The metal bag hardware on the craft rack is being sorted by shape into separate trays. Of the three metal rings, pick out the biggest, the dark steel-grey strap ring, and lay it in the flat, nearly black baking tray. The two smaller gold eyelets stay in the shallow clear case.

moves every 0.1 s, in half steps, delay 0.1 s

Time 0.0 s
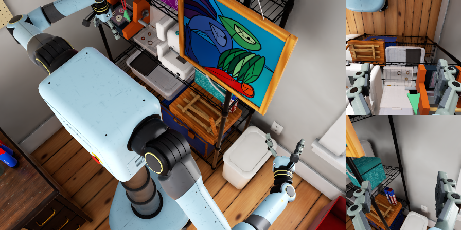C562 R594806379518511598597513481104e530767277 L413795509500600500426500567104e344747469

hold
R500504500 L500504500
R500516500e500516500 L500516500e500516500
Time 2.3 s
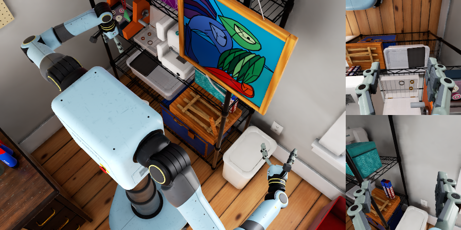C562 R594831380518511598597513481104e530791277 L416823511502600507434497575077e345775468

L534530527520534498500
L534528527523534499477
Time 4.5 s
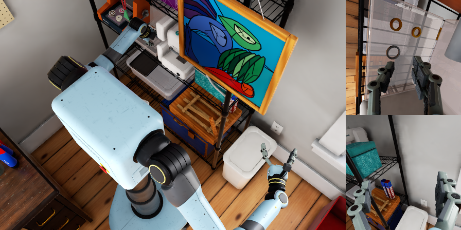C562 R594831380518511598597513481104e530791277 L458854546523591536546458578035e397810459

L486506502478514530500
L486504502478514530500
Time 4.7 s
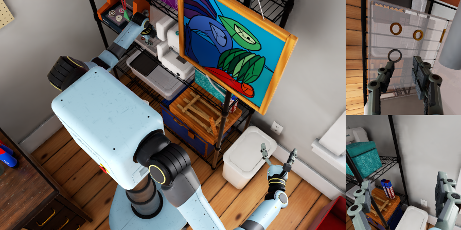C562 R594831380518511598597513481104e530791277 L457855546515595527554469578035e403807463

L490500501485510519500
L496498499494504508500
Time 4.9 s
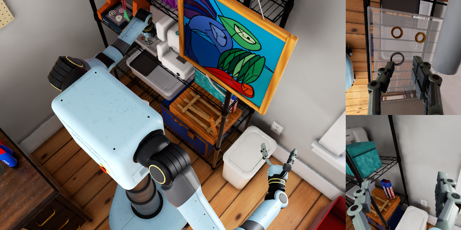C562 R594831380518511598597513481104e530791277 L456855547506598519561481577035e409804467

hold
hold
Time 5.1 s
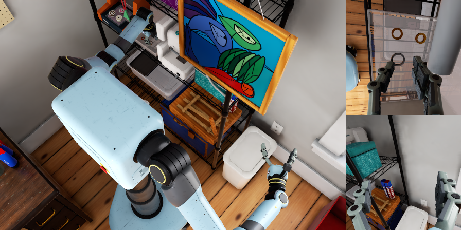C562 R594831380518511598597513481104e530791277 L455855546505598518562483577035e410802468

L496504499490500503500
L491508497481500506500
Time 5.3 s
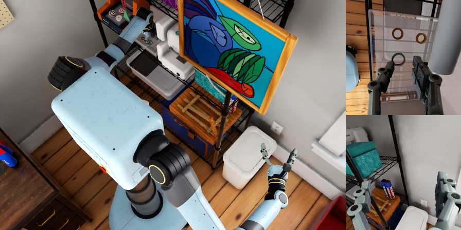C562 R594831379518511598597513481104e530791277 L455855546505598518562483577035e410802468

L489506497478500505500
L490506495480500504500
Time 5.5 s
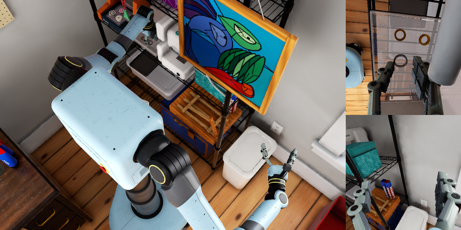C562 R594831380518511598597513481104e530791277 L454856546502600510562491578035e413800470

L492508496485500505500
L495512497490500503500
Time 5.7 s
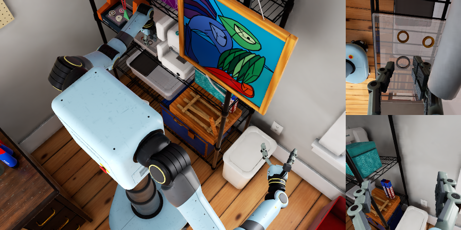C562 R594831380518511598597513481104e530791277 L453857546501600503562497578035e414796473

L497512499
L499510498
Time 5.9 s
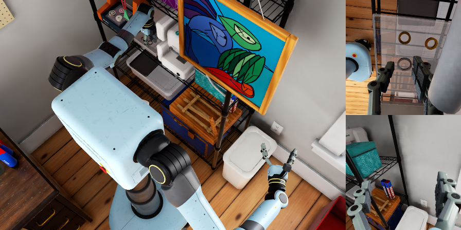C562 R594831380518511598597513481104e530791277 L453858545500600500562500578035e416794474

hold
hold
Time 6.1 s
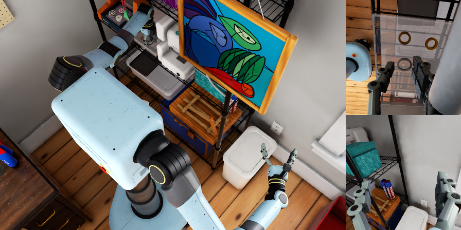C562 R594831379518511598597513481104e530791277 L453858545500600500562499578035e416794474

L499508498498500501495
hold
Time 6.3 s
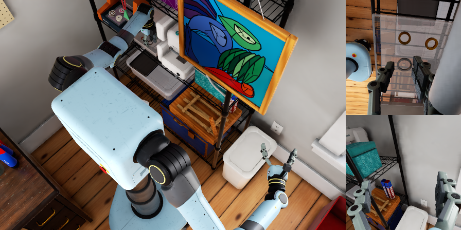C562 R594831379518511598597513481104e530791277 L453858545500600500562499578035e416794474

hold
L497508499
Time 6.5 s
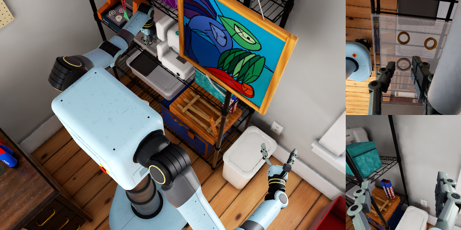C562 R594831379518511598597513481104e530791277 L453858546500600500562500578031e417794475

L497508499500500500494
hold
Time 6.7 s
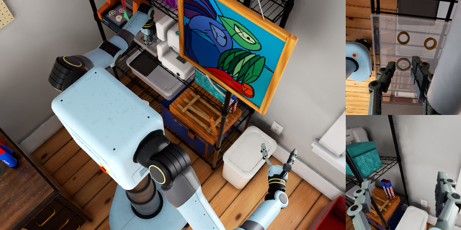C562 R594831379518511598597513481104e530791277 L453858546500600500562500578029e417794475

hold
hold
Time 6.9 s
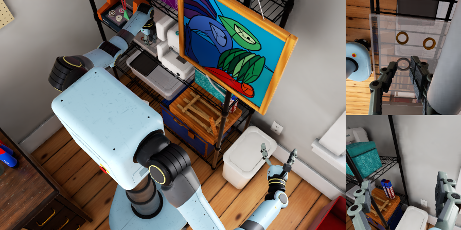C562 R594831379518511598597513481104e530792277 L453858546501600500562499578026e417794475

L497508497499500503494
hold
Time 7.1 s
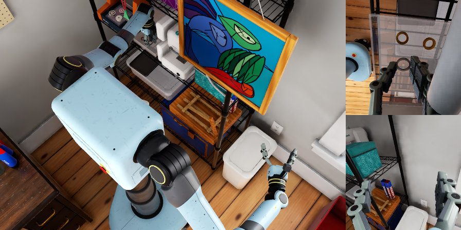C562 R594831379518511598597513481104e530791277 L453858546501600500562499578025e417794475

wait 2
L497502499
L499496498500500500500
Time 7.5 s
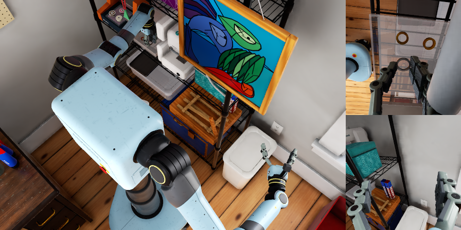C562 R594831379518511598597513481104e530791277 L453858546500600500562500578024e417794475

L502484499506500498500
L504474501513498496500
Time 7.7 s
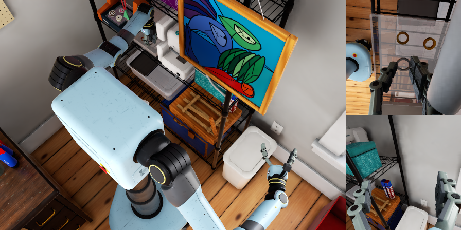C562 R594831380518511598597513481104e530791277 L453858546500600500562500578024e417794475

L508476499524498490500
L515484500529496486500
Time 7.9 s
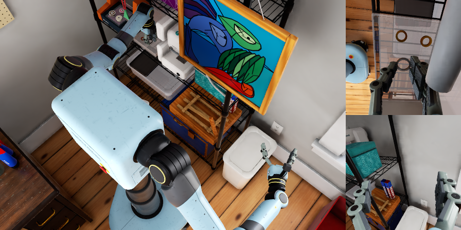C562 R594831380518511598597513481104e530791277 L454855546502600507561494579024e414796473

L516492499529492480500
L516492497526488477500
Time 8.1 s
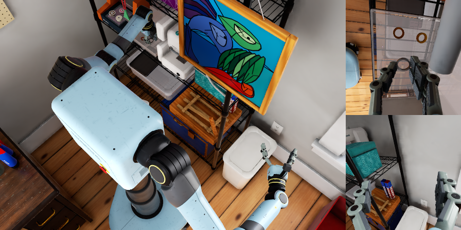C562 R594831379518511598597513481104e530791277 L455854546507598518560482578024e410802468

L511492496525486473500
L511490496522486472500
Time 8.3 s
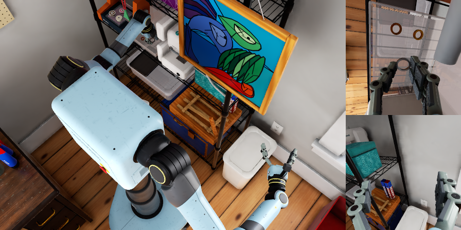C562 R594831380518511598597513481104e530791277 L457853545514595527554470579024e405806464

L508486493524490471500
L503480489527492474500
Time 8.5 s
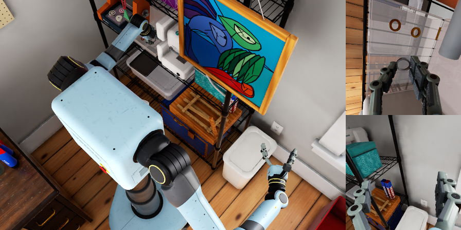C562 R594831380518511598597513481104e530791277 L458852545522591536546458578024e400809461

L488472483532494481500
L475466474532496490500
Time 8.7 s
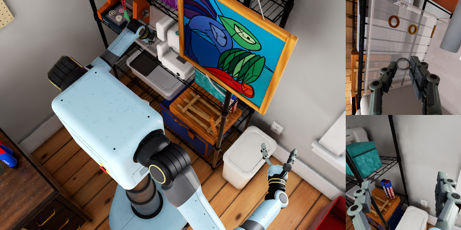C562 R594831380518511598597513481104e530791277 L458850543529584545540446574024e394812456

L447470465532498500500
L421478456526498508500
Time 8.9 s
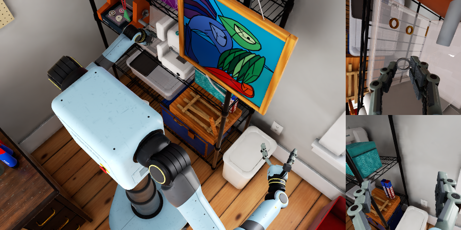C562 R594831380518511598597513481104e530791277 L455846540530578555538437568024e387814451

L405490453519498515500
L401496454514498517500
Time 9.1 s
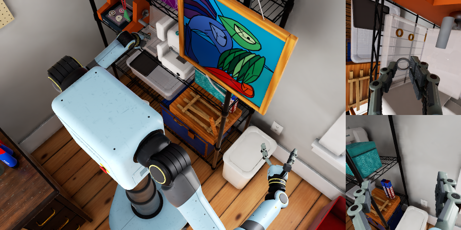C562 R594831380518511598597513481104e530791277 L446844535527573562539432562024e376814446

L402502456512498519500
L409502460510498518500
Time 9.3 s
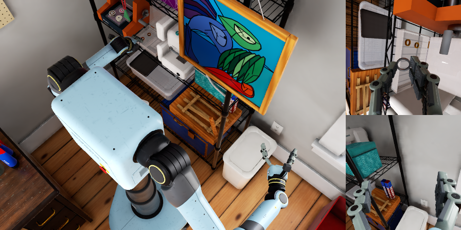C562 R594831379518510598597513481104e530792277 L436844531523572566543432559024e365811442

L441502475506498513500
L475500493
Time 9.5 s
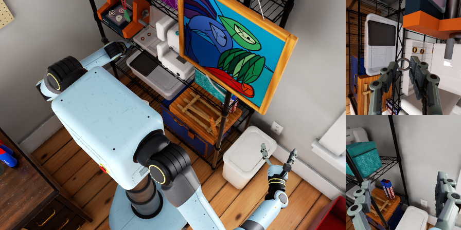C562 R594831379518510598597513481104e530791277 L428844526518570569546432557024e354806440

hold
L499500503
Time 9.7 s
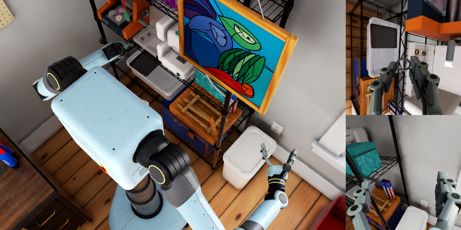C562 R594831379518511598597513481104e530791277 L426844526517570569547433557024e351805440

R497500499
R497504499 L497504499
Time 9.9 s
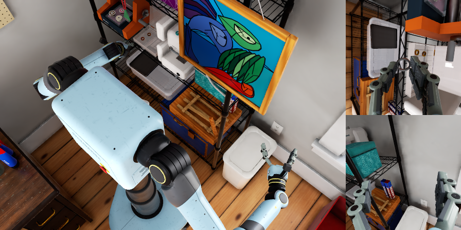C562 R594831380518511598597513481104e530791277 L426844526517571569547433557024e352805440

R500510500e502510499 L498512501e499510503
R500518500e501520497 L498520501e499520503
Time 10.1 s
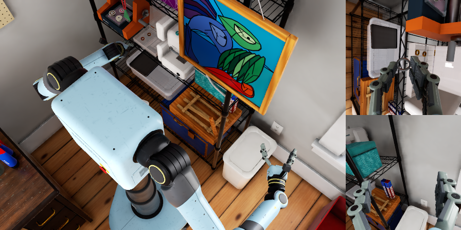C562 R594832379518511598597513481104e530792277 L426845526517571569547433557024e352805440

R500528500e503526497 L500528500e497528505
R500534500e502534499 L500534500e499534503
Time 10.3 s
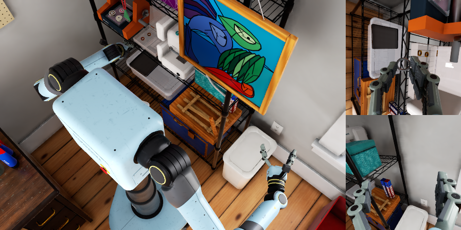C562 R594834379518511598597513481104e530794277 L426847526517571569547433557024e351807440

R500542500e500542500 L500542500e501542502
R500548500e499546503 L500548500e502546499
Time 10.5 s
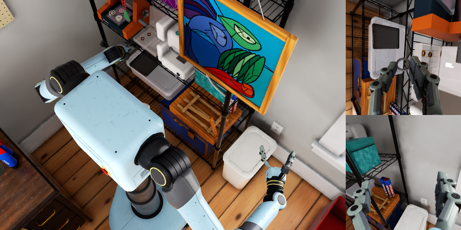C562 R594838379518511598597513481104e530797277 L426851526517571569547433557024e351810440

R500556500e496552506 L500556500e505550496
R500552500e497550505 L500552500e503548497
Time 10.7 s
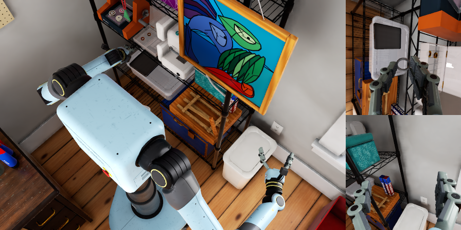C562 R594844379518511598597513481104e530802277 L426857526517571569547433557024e351815440

R500546500e500544500 L500546500e501542502
R500544500e502542499 L499544498e499542503
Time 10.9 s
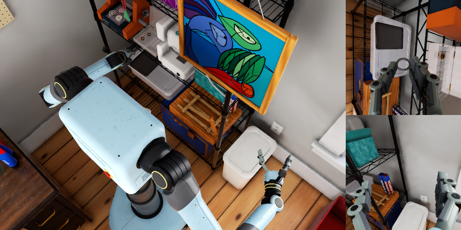C562 R594849379518511598597513481104e529808277 L426862526517571569547433557024e352820439

R500544500e502542499 L499544498e499542503
R500544500e502542499 L500544500e499542503
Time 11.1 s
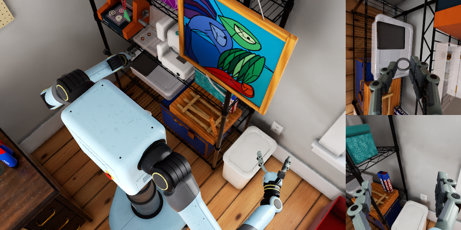C562 R594854379518511598597513481104e530812277 L426867526517571569547433557024e352825440

R500544500e502542499 L498544501e499542504
R500544500e503540497 L498544501e497540505
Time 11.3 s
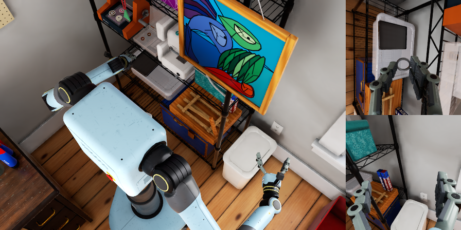C562 R594859379518511598597513481104e530817277 L426872526517571569547433557024e352829440

R500544500e503540497 L500544500e497542505
R499546498e504542499 L500546500e499544504
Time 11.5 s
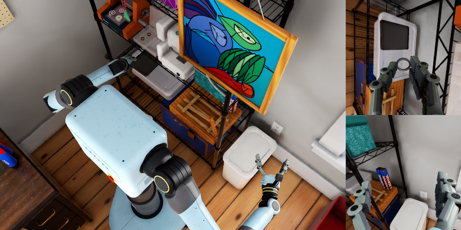C562 R594863379518511598597513481104e530821277 L426876526517571569547433557024e351834440

R499548498e502544499 L500548500e501544502
R500544500e502540499 L499544498e499542503
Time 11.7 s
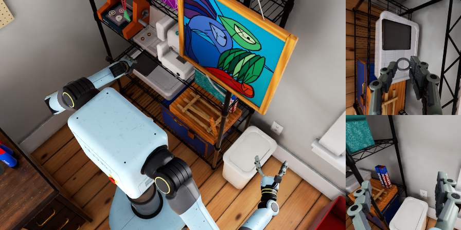C562 R594868379518511598597513481104e530825277 L426881526517571569547433557024e351838441

R500544500e502540499 L499544498498500501500e499542503
R500544500e504538499 L500544500e499540504
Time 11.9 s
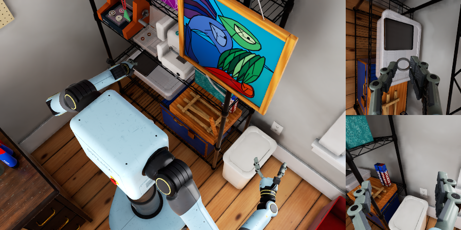C562 R594873379518511598597513481104e531830277 L426886526516571569547433557024e351843441

R500546500e502540499 L500544500e499540504
R500542500e504538499 L500542500e497538503
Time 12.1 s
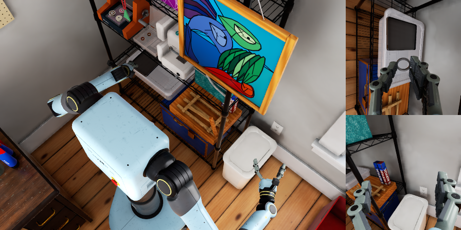C562 R594878379518511598597513481104e531834277 L426891526516571568547434558024e351847441

R498540501e506536498 L500540500e497536503
R498542501e504536499 L500542500e497538503
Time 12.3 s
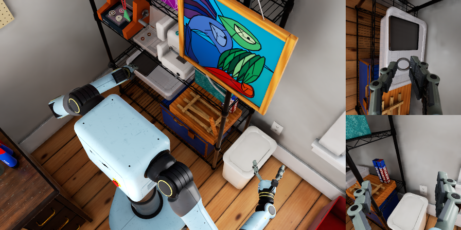C562 R594882379518511598597513481104e531838277 L426895526516571568547434558024e351851442

R500544500e504538499 L500544500e497538503
R500544500e506538498 L500544500e497538503
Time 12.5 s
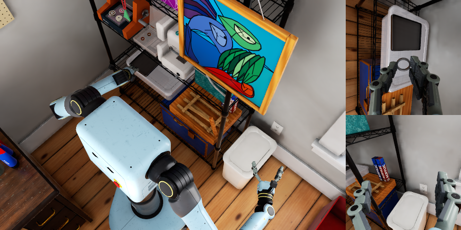C562 R594887379518511598597513481104e532842277 L426900526516571568547434558024e350855442

R500542500e506536498 L500542500e496538506
R499544498e506536498 L500544500e496538506
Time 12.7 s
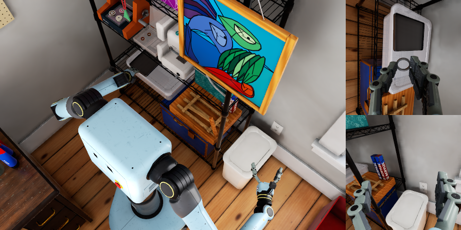C562 R594891379518511598597513481104e532846277 L426904526516571568547434558024e350859443

R499544498e506536498 L500544500e496538506
R500546500e504538501 L500544500e496538506
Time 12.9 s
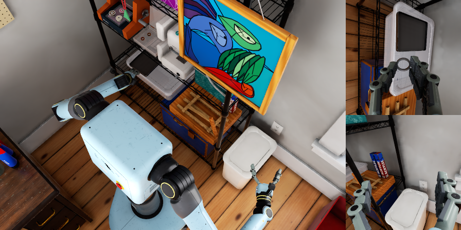C562 R594896379518511598597513481104e533850277 L426909526516571568547434558024e350863443

R500544500e506538500 L500544500e496536506
R500542500e506536500 L500544500e496536506
